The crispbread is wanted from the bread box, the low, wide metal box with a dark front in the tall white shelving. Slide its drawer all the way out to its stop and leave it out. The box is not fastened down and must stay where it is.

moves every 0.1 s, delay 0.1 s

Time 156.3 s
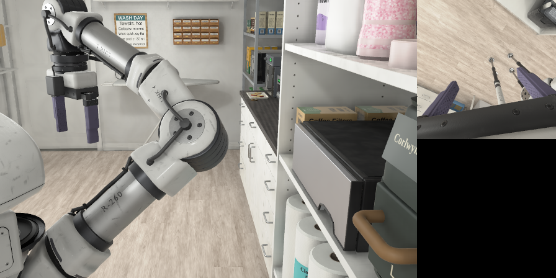C516 R433557447499600500573501431110e494542397

hold
R497499494498501501500
R493497484494502504500
R487496472489502507500
R484495464485503509500
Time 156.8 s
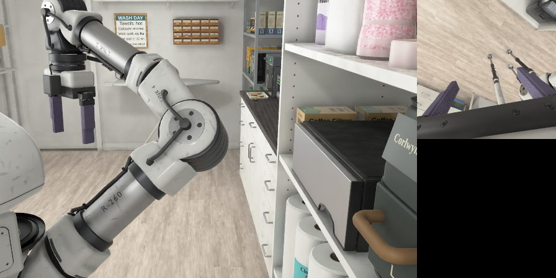C516 R430556442495600493571499430110e494542396

R482495460482502509500
R483495458481501509500
R485496458480500508500
R488496460480499507500e506508502
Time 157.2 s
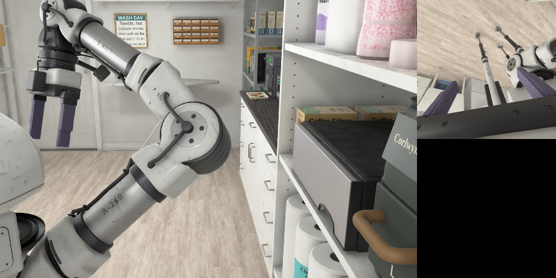C516 R424554427484595472570491430110e495543394

R490497462480497506500e507513508
R493498463480495505500e509518514
R497500465480493504500e510526524
R501500468481491503500e510539541
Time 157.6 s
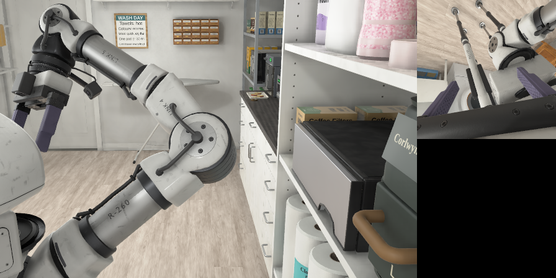C516 R421553412479582447574478437110e498547396

R505502472482490502500e507543544
R510504475482489500500e504543541
R515505477483487499500e498550547
R519507481485486498500e491561555
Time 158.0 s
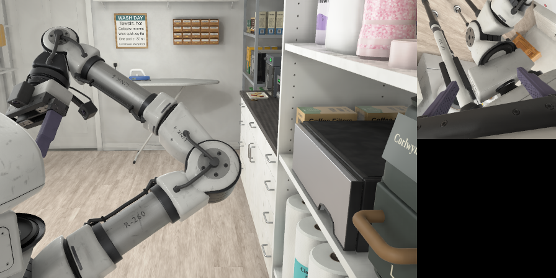C516 R424554399489564424583464458110e500567416

R525509487486485496500e480570560
R530510491488484494500e471574558
R535510494490483493500
R539511498492483492500e453571546
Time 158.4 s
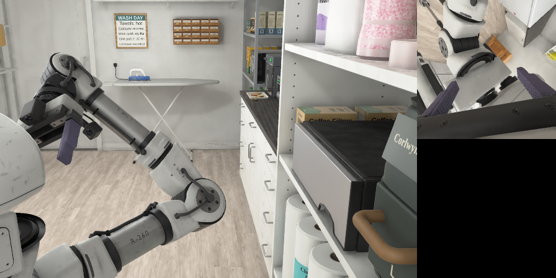C516 R436558395511551414587453483110e491595438

R544513502494483491500e448572539
R547515507495482489500e447566529
R550514510497483488500e459553514
R553514512500483488500e466547507
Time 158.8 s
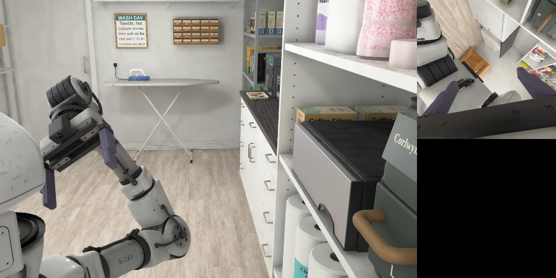C516 R454563397537541417580441507110e472620449

R555514514502484487500e473541500
R556514517503484487500e475539497
R557513518504484487500e474537496
R558513520505484486500e472535495
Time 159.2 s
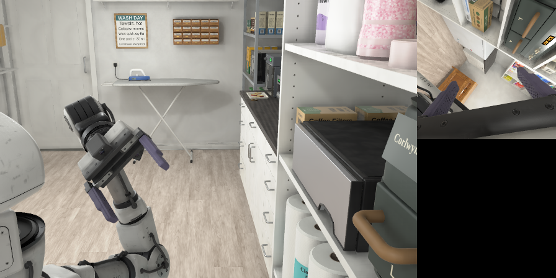C516 R474568402558536427568429519110e464632449

R558513521506485486500e472532494
R557512522507486486500e472529494
R557512522508487486500e473525494
R557511523509487486500e483523490
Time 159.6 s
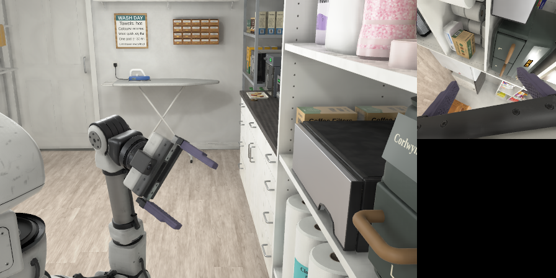C516 R497573410577529443549416524110e454645447

R557511523510487486500e497522484
R557510523510487486500e507521479
R556509523510488486500e511521477
R555508523511488486500
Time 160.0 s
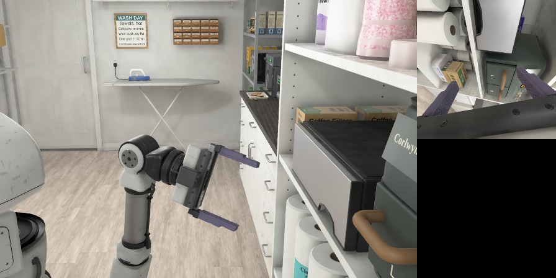C516 R520577420590519461528406518110e451654441

R555508523511489486500
R555508523511489486500
R548507520510490487500
R537505515508492490500
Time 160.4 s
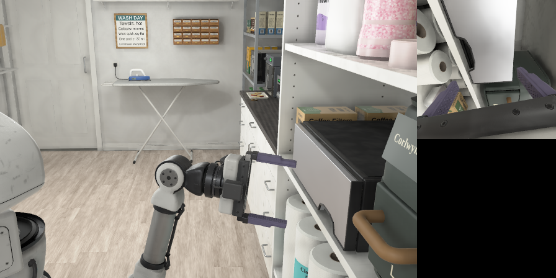C516 R543580430597505478506400504110e455662431

R523503509505495494500
hold
R503500501500499499500
hold
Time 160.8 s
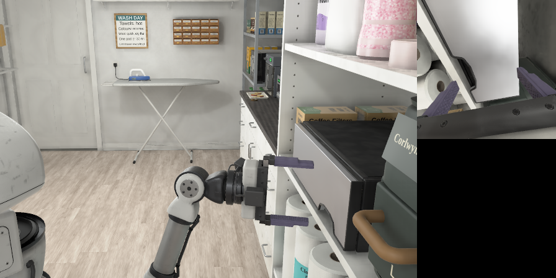C516 R549581433598501483501400500110e456663429

hold
R505493499
R511487499
R515485498
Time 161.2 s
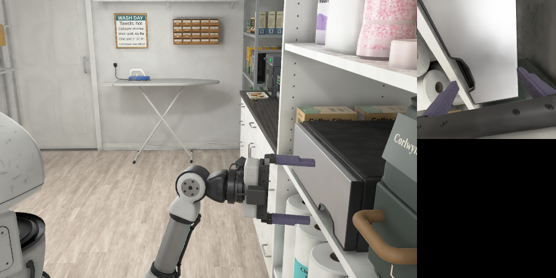C516 R550580433599500483500400500110e457663429

R514489498
R515494498500500499500
R515498498
R514500497
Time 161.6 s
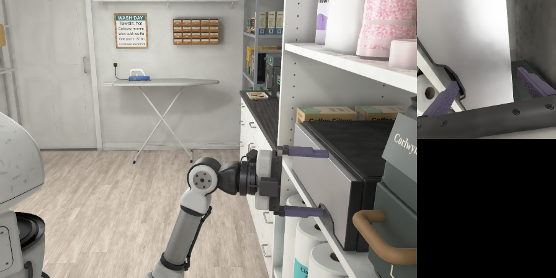C516 R557576432598500483500400500110e462658431

R512500497500500500486
R508500498
R505500500
hold
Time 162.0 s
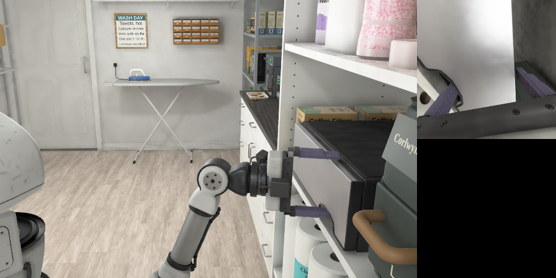C516 R561576431598500483500400500102e464657431

hold
hold
R494499500e501502498
R486499500
R473499499
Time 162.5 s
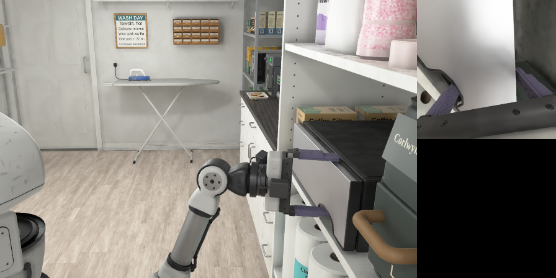C516 R558576431598500483500400500102e463658431

R464499499
R455499499
R451499499
R450499499
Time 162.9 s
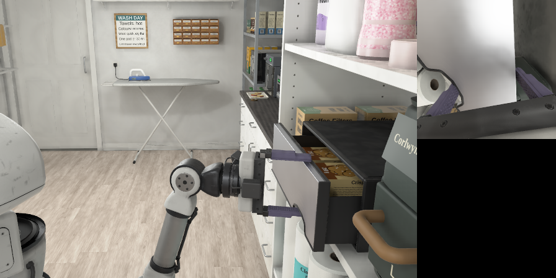C516 R544576431598500483500400500102e458660431

R452499499
R459499499
R467499499
R476499500
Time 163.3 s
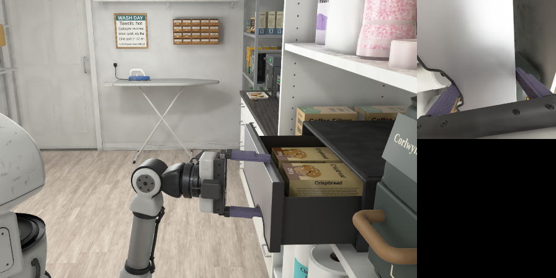C516 R527576430598500483500400500102e450664432

R482499500
R487499500
R490499500
R492499500
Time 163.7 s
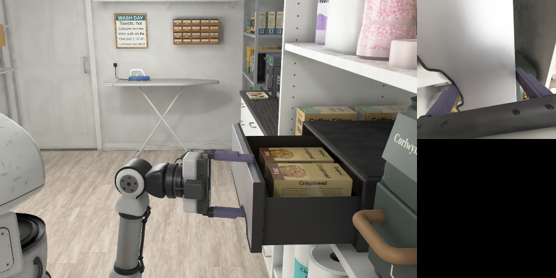C516 R519576430598500483500400500102e446665432

R494499500
hold
hold
R499499500500500500514
hold
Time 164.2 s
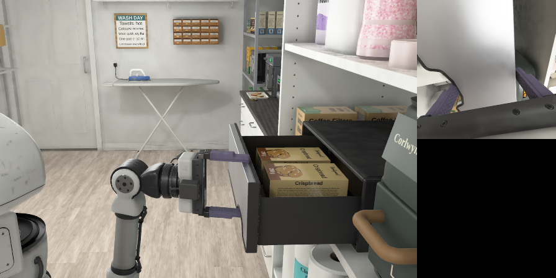C516 R518576430598500483500400500102e445665432

hold
hold
R499500501
R494500502
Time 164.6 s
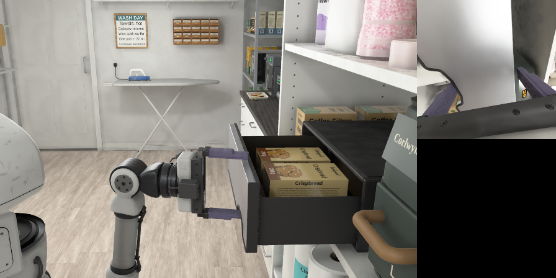C516 R518576430598500483500400500110e445665432

R486500503e496502499
R475500505
R467501507
R465500508
